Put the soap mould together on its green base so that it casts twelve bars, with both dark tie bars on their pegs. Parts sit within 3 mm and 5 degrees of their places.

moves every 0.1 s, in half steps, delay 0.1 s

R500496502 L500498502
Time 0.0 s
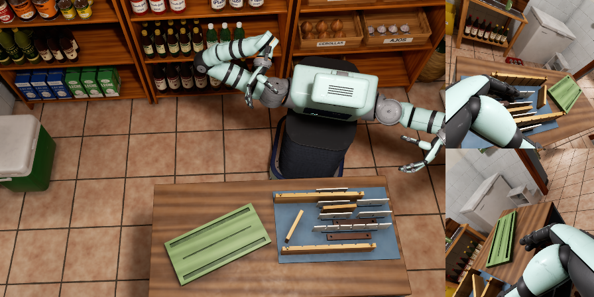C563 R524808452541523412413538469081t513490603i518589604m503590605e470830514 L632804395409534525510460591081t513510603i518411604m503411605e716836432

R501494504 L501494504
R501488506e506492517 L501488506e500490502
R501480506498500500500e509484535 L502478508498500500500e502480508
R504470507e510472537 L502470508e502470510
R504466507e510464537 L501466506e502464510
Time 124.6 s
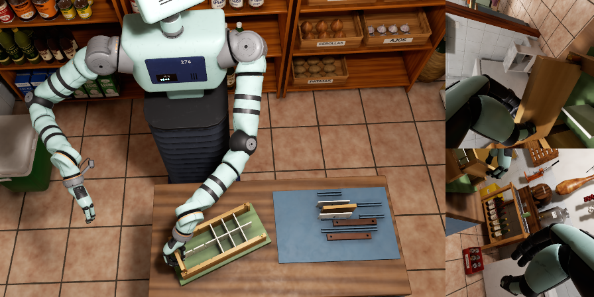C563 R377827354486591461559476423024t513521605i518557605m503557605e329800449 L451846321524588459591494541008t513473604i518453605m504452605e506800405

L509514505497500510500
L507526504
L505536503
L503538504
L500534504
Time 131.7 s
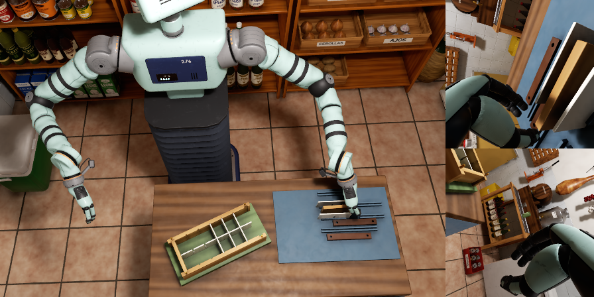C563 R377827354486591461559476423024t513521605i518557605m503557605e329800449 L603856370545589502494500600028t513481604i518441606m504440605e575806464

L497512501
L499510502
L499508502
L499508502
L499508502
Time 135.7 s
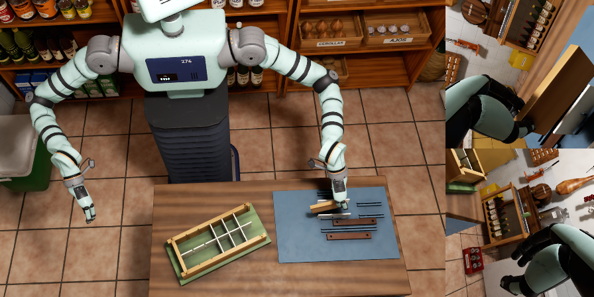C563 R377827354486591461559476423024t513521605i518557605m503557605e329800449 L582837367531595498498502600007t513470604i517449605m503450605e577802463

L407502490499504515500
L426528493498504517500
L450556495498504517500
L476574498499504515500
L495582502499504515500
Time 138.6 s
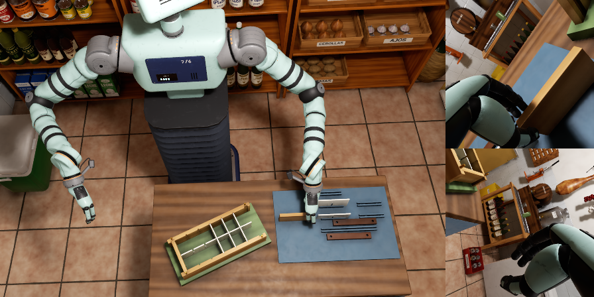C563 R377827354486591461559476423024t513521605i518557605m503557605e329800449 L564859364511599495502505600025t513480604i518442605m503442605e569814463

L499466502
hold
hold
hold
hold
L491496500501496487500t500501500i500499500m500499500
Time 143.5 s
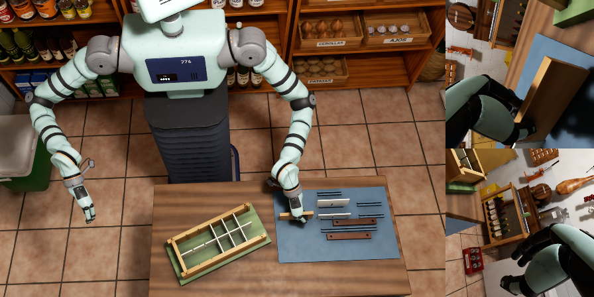C563 R377827354486591461559476423024t513521605i518557605m503557605e329800449 L558857363545589502496500600008t513472604i518452606m504451605e562819456

L500444500
L502460501
L501480503
hold
hold
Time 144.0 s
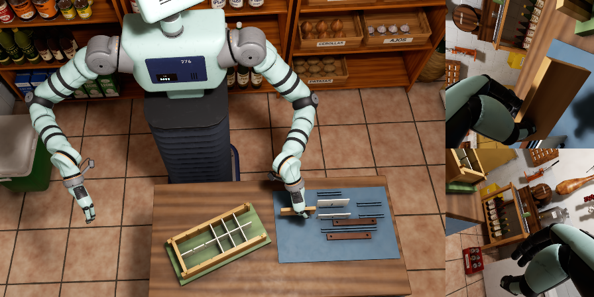C563 R377827354486591461559476423024t513521605i518557605m503557605e329800449 L558847363545589502496500600008t513472604i518452606m504451605e562818454

L488478493503516499500
L475460486504532500500
L471458486506536501500
L468460484507536499500
L463464484507536499500
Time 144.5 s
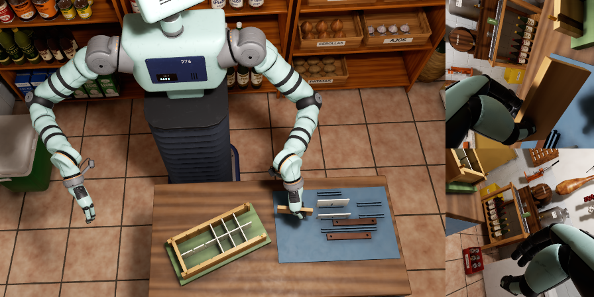C563 R377827354486591461559476423024t513521605i518557605m503557605e329800449 L553840360545589495518496598008t513472604i518452606m504451605e566813450

L460470482506536501500
L455480482507534499500
L452488483507534499500
L449494485505536498500
L449496488505536498500
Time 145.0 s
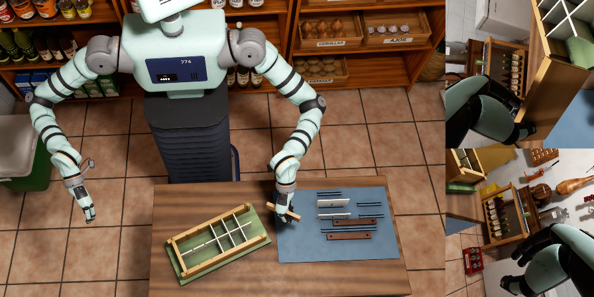C563 R377827354486591461559476423024t513521605i518557605m503557605e329800449 L540835354543589486550489586008t513472604i518452606m504451605e566808442

L448496490505536498500
L448496490505536498500t502488496i499509496
L449498493505536498500
L447498496505536496500
L448498499505536496500
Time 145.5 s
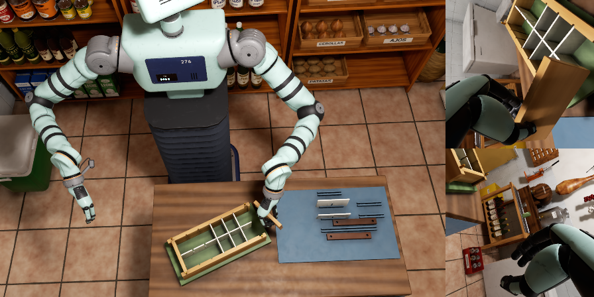C563 R377827354486591461559476423024t513521605i518557605m503557605e329800449 L526835351539589476576483563007t513472604i518452605m504452605e563806435

L450500500504534497500
L458510502504524497500
L471518502501512498500
L486512504500504500500
hold
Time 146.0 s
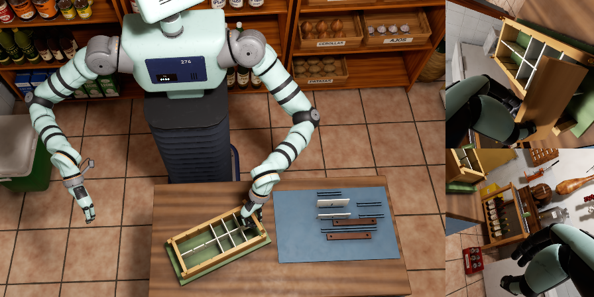C563 R377827354486591461559476423024t513521605i518557605m503557605e329800449 L515838350536588470587479544007t513472604i518452605m504452605e559807431

L501498503
hold
L501498503500502500500
L499498502501506498500
L501500503501508498500
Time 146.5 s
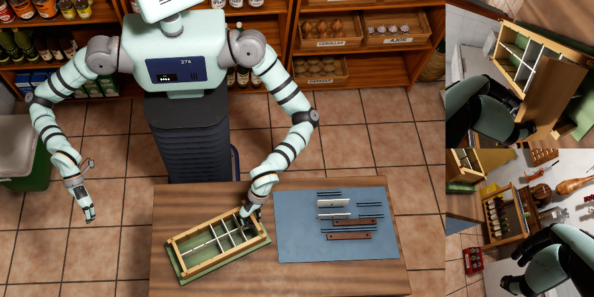C563 R377827354486591461559476423024t513521605i518557605m503557605e329800449 L514838350536588470588479542007t513472604i518452605m504452605e559807431

L501512503
L500522504498502499500
L500520504496500498500
L498512504496498498500
L497506501498494499500e489514503
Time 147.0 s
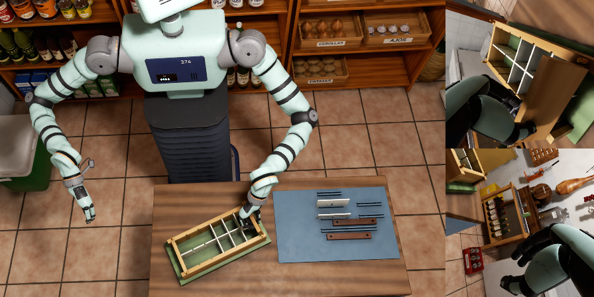C563 R377827354486591461559476423024t513521605i518557605m503557605e329800449 L514843351536587468589478541007t513472604i518452605m504452605e558809432

L497502501498492499500
L498500504498494499500
L499500506500498500500
L500500504503500504500
L502500501502502505500
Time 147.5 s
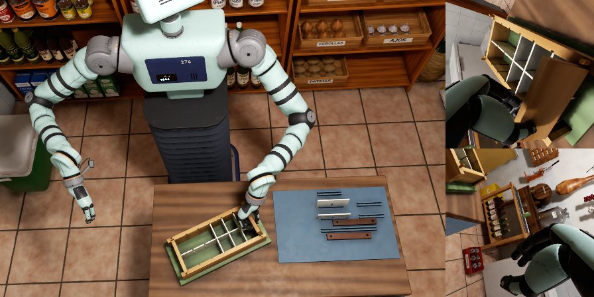C563 R377827354486591461559476423024t513521605i518557605m503557605e329800449 L513844351537588470587479544007t513472604i518452605m504451605e557811433

L503500499500506509500
L504502502497510514500
L509502505493506521500
L515502506493500526500
L511500504495500518500t502489497m499504498
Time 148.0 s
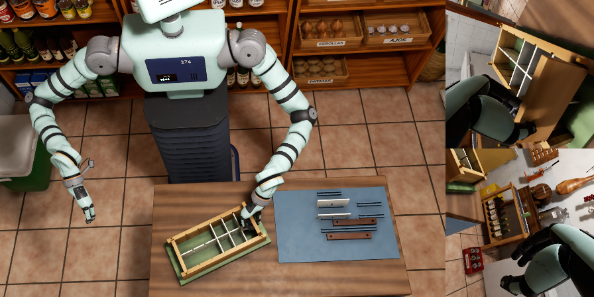C563 R377827354486591461559476423024t513521605i518557605m503557605e329800449 L515846351521591465591494541007t513472604i518452605m504451605e560813438

L505500503497500505500
hold
hold
L501504503498500504500
L504512505497500505500
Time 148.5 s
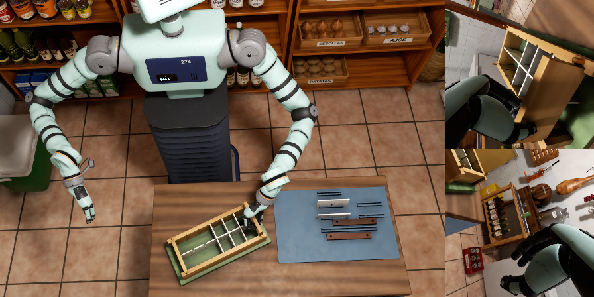C563 R377827354486591461559476423024t513521605i518557605m503557605e329800449 L515847351518591463591498541008t513472604i518453605m503452605e560814440

L503526504
L501536503
L499538502
L499534502
L501526503
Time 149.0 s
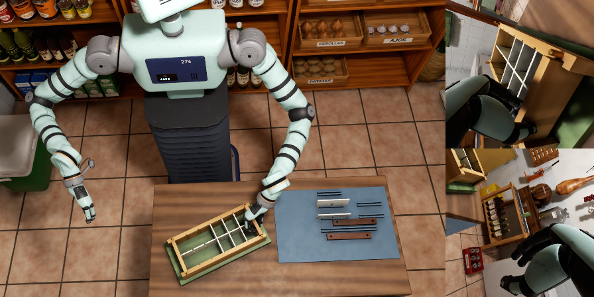C563 R377827354486591461559476423024t513521605i518557605m503557605e329800449 L516856351517591463591500541008t514473605i518453605m503452605e557817442

L501516503
L499506502
hold
L501498503
Lt501488496i500508497m501502499
Lt501491497i500506498
Lt500497499i500502499m500501499
Lt500501500i499500500m499500500
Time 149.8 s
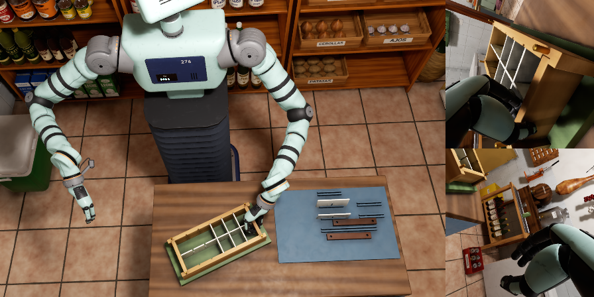C563 R377827354486591461559476423024t513521605i518557605m503557605e329800449 L516859351517591463591499541010t513474605i518452605m503452604e557818443

Lt500501500i499499500m499499500
Lt500502500i500498500m500498500
Lt500502500i500497500m500497500
Lt500504500i500494500m500494500
Lt500503500i500494500
Lt500501500m501496501
hold
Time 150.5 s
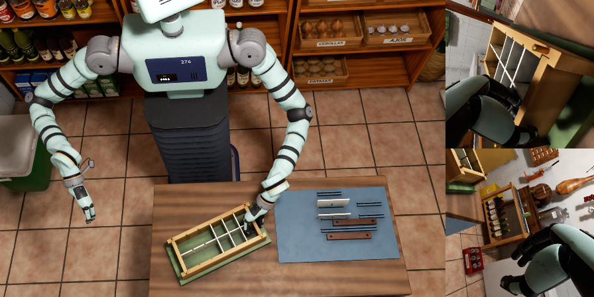C563 R377827354486591461559476423024t513521605i518557605m503557605e329800449 L516859351517591463591500541020t513478605i517445605m503445605e557818443

hold
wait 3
L502490501
L504460502500498500500
L512434502500494500500e516482495
L539434503499480502500
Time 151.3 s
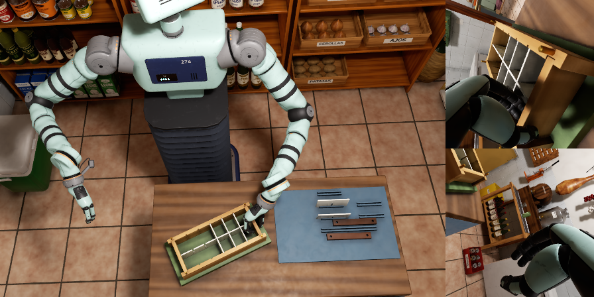C563 R377827354486591461559476423024t513521605i518557605m503557605e329800449 L516853351518591463591499542020t513477605i517444605m504445605e559816442

L567448503497468501500
L584472505498464499500
L591490509498462499500
L593498513498462499500
L593500517499462497500e515502535
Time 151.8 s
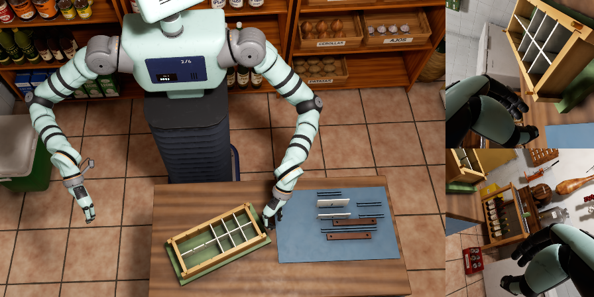C563 R377827354486591461559476423024t513521605i518557605m503557605e329800449 L537845353528591469573500568020t513477605i517444605m504445605e567812450

L591502521499462497500e510504535
L590502522499462497500e510502535
L590502527499462497500e508500534
L590504531499462497500
L588502535499462497500
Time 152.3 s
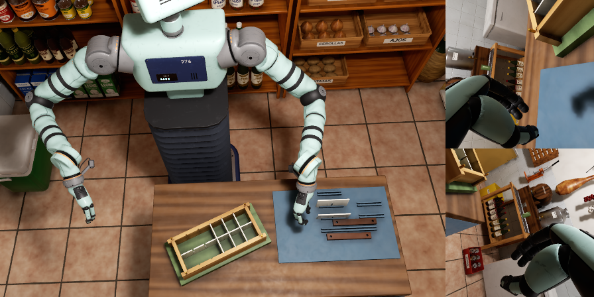C563 R377826354486591461559476423024t513521605i518557605m503557605e329800449 L563846359539590481544500590020t513477605i517444605m504445605e570812460

L586502538499462497500
L585504545499462497500
L581508547499462497500
L573516545501464498500
L564526542502468496500
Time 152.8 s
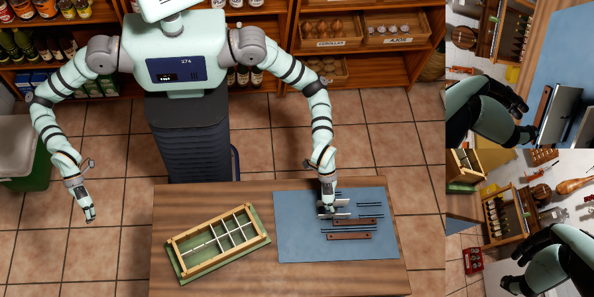C563 R377827354486591461559476423024t513521605i518557605m503557605e329800449 L587848371544590495510500600020t513477605i517444605m504445605e571813469

L539536528499480497500
L513538514499492497500
L502522505501498498500
hold
hold
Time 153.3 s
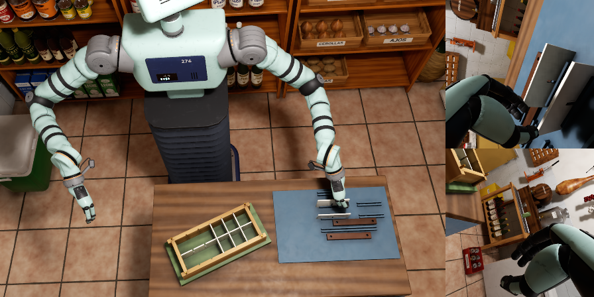C563 R377827354486591461559476423024t513521605i518557605m503557605e329800449 L594856376545589501497500600020t513477605i517444605m504445605e569815471

hold
hold
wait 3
L497514505
L495532509
L498536508
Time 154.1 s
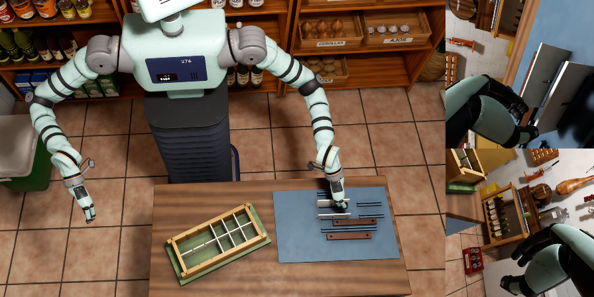C563 R377827354486591461559476423024t513521605i518557605m503557605e329800449 L593860376545589501497500600020t513477605i517444605m504445605e567816472

L500530504
L499514502
L499502502
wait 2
Lt500497500i500503500m500503500
Lt500494500i500505500m500505500
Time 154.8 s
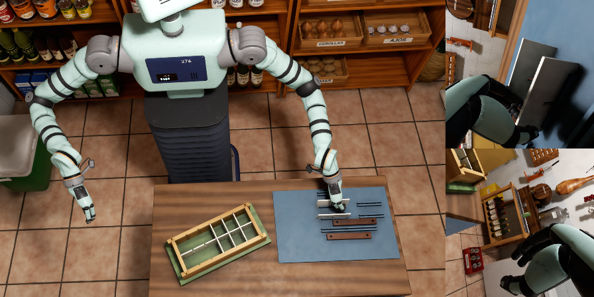C563 R377827354486591461559476423024t513521605i518557605m503557605e329800449 L593864377545589501497500600019t513477605i517445605m504445605e566818472

Li500505500m500505500
Lt500495500i500505500m500506500
Lt500495500i500505500m500506500
Lt500495500i500505500m500506500
Lt500495500i500506500m500506500
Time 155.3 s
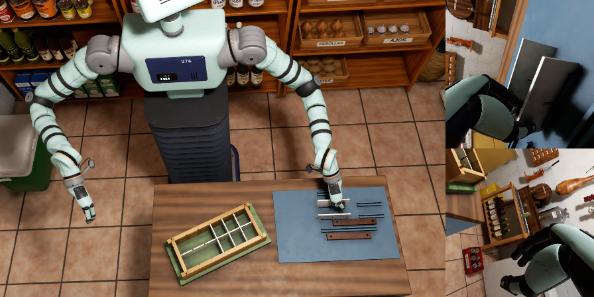C563 R377827354486591461559476423024t513521605i518557605m503557605e329800449 L593864377545589501497500600004t513469605i517452606m504454606e566818472

Lt500495500i500506500
Lt500496499i500502499m500502499
Lt500492496i500504497m500502497
L501496503t501490496i500504497m500503497
L501482503t501489496i500507498m500505498
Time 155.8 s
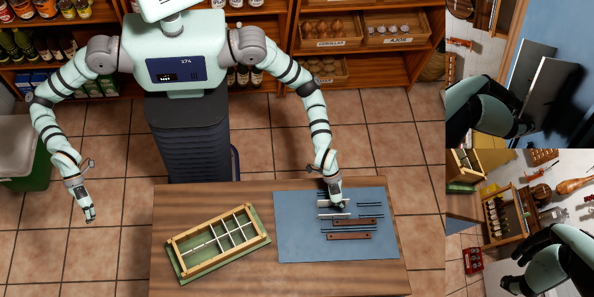C563 R377827354486591461559476423024t513521605i518557605m503557605e329800449 L593864377546589501497500600000t513467604i518455605m503455605e566818472

L501464503
L499448502i499507498
L499436502
L499438502
L500450500
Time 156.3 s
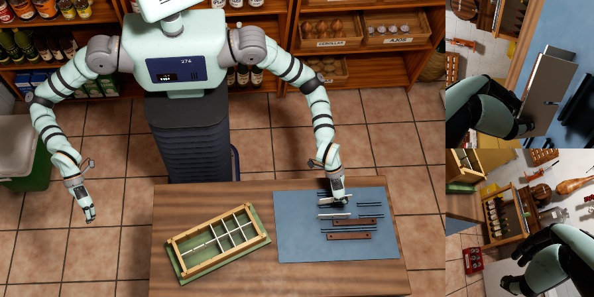C563 R377827354486591461559476423024t513521605i518557605m503557605e329800449 L594851377546589501497500600000t513467604i518455606m503456606e570814472

L500470500
hold
hold
hold
L476484482502510501500
L450470459504520502500
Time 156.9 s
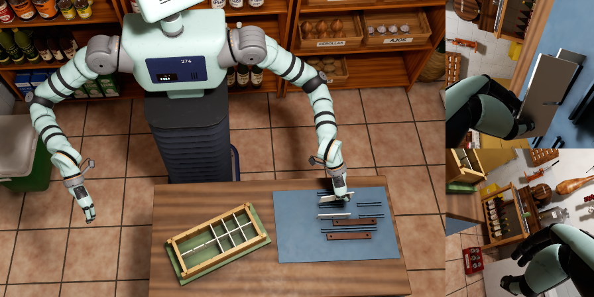C563 R377827354486591461559476423024t513521605i518557605m503557605e329800449 L593847376545589501498500600000t513467604i518455606m503456606e571812470

L434462445504524500500
L426460439506528501500e494494437
L422462439506528501500
L420466442504528500500
L416476445504530500500
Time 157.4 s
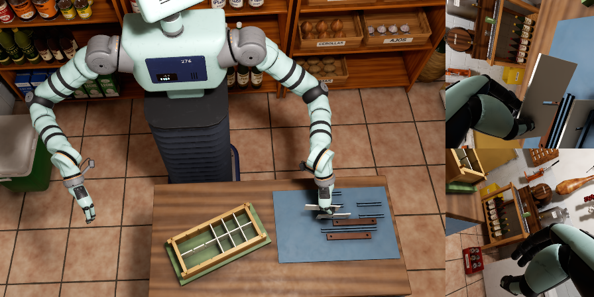C563 R377827354486591461559476423024t513521605i518557605m503557605e329800449 L574838360545589495523494597000t513467604i518455606m503456606e569810453

L413486447506530501500
L410492448506528501500
L406494451504528500500
L406496455505530498500
L406496460505530498500
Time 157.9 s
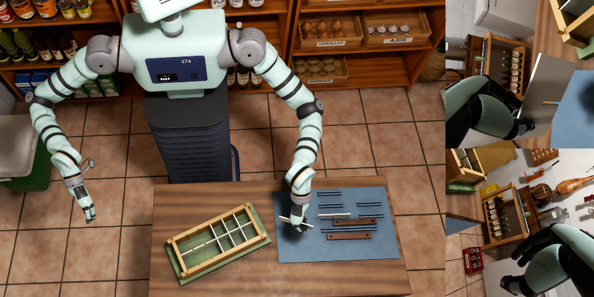C563 R377827354486591461559476423024t513521605i518557605m503557605e329800449 L549836344543589488549488587000t513467604i518455606m503456606e561809435

L402496462505528498500
L400496466504528497500
L399496472503528499500e446500452
L399496476505530498500e444498453
L399496481504530497500
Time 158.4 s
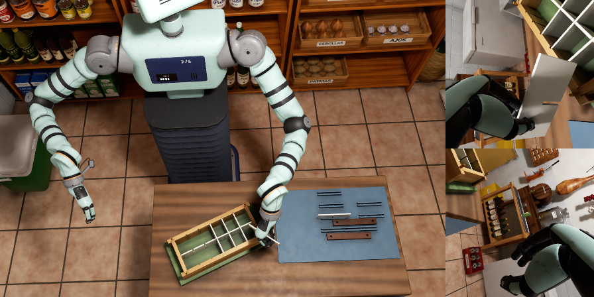C563 R377827354486591461559476423024t513521605i518557605m503557605e329800449 L521836334541589481570483569000t513467604i518455606m503456606e547808420

L398496483504528497500t500490497
L397496489504528497500
L396496493504528497500
L396496498504528497500
L398498503503528495500
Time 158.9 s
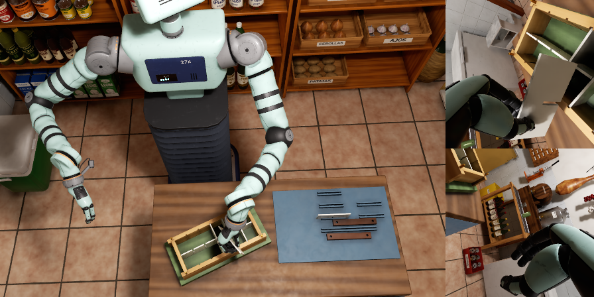C563 R377827354486591461559476423024t513521605i518557605m503557605e329800449 L492836329538589474585477547000t513467605i518455606m503456606e531804410

L408504506502524496500
L424512506501520498500
L455524507
L484530505500504500500
L498518504
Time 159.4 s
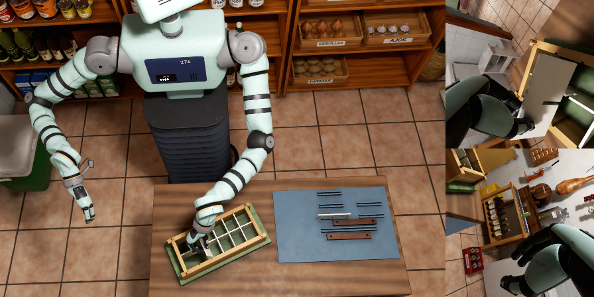C563 R377827354486591461559476423024t513521605i518557605m503557605e329800449 L472840330536588469591474531000t513467605i518455606m503456606e520803407

hold
hold
hold
hold
hold
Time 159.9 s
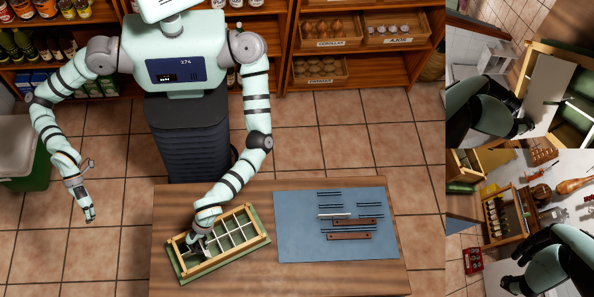C563 R377827354486591461559476423024t513521605i518557605m503557605e329800449 L471842330536588469591474531000t513467605i518455606m503456606e519804407

L504498502
L505498503
hold
hold
hold
L504500502
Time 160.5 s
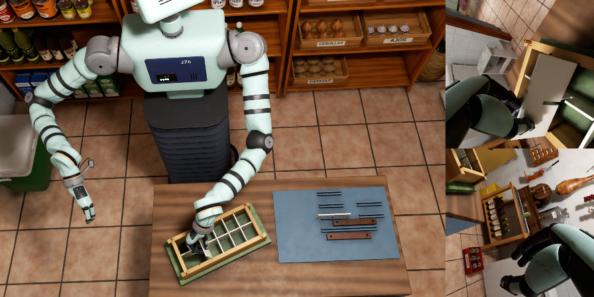C563 R377827354486591461559476423024t513521605i518557605m503557605e329800449 L472842330536588469591474531000t513467605i518455606m503456606e520804407

L504502502499500497500
L503504504
L501504503
L501504503
L501502503
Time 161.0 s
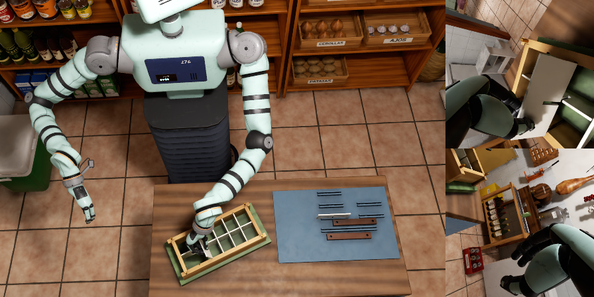C563 R377827354486591461559476423024t513521605i518557605m503557605e329800449 L472844330537588469591473531000t513467605i518455606m503456606e519804408

L501502503497496501500
L500502504497494501500
L500500504498496499500
L500498504
L503498504500500504500
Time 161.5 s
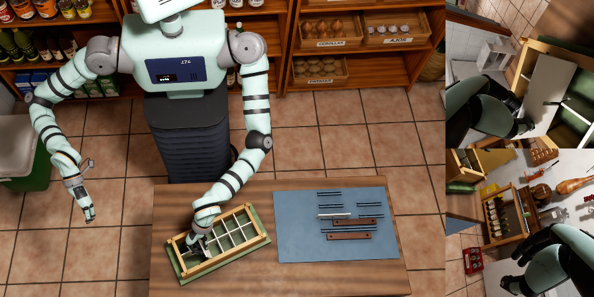C563 R377827354486591461559476423024t513521605i518557605m503557605e329800449 L471845330538587469590473534000t513467605i518455606m503456606e519805408

L505500503501502510500
L507498504499506515500
L509498505493508521500
L515504506492504527500
L518506505492500527500
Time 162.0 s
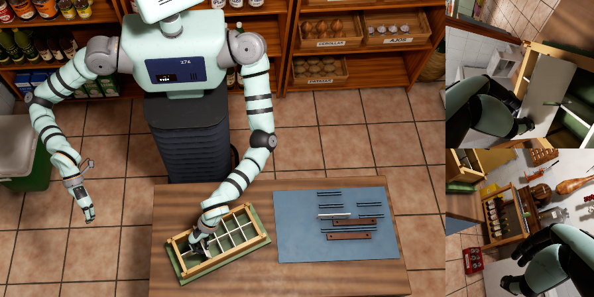C563 R377827354486591461559476423024t513521605i518557605m503557605e329800449 L473846331522591465594489531000t513467605i518455606m503456606e525809412

L514502503493498517500
L505500503497500505500
L501498503
hold
L502498501
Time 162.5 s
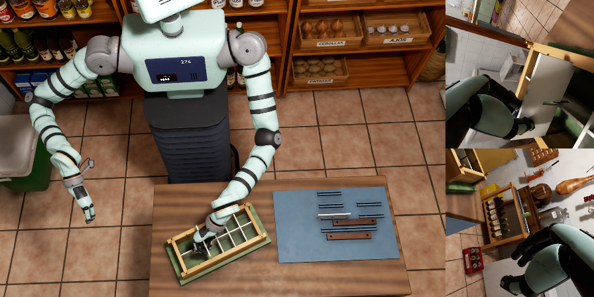C563 R377827354486591461559476423024t513521605i518557605m503557605e329800449 L474847331515591462595497531000t513467605i518455606m503456606e527811415

L505506503498500504500
L506514506495498504500
L505520503
L502522501499500502500
L499514502
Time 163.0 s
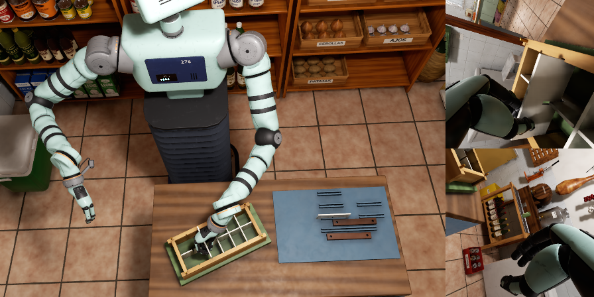C563 R377827354486591461559476423024t513521605i518557605m503557605e329800449 L474852331513591461595500532000t513467605i518455606m503456606e527813416

L501506503
hold
L503498504
L503498504
L501500503
